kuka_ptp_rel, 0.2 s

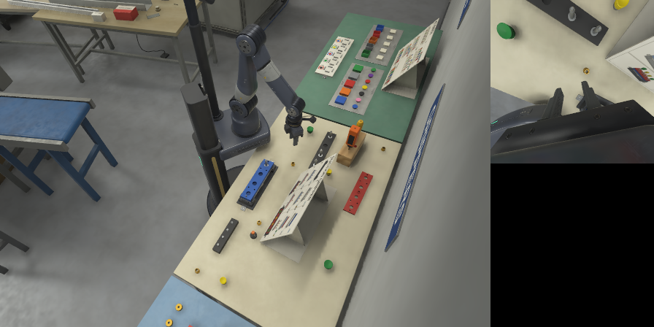R joints 54 16 122 0 42 -47, 220 -223 146, -1 0 -100, -12 -99 0, 38. Torso joints 577. Base. Camera -299 -1101 1356, 17 57 -81, 92 -39 -9

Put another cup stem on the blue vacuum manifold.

PTP_REL {A1 -6.77, A2 3.01, A3 -4.03, A4 0.10, A5 1.10, A6 14.40}
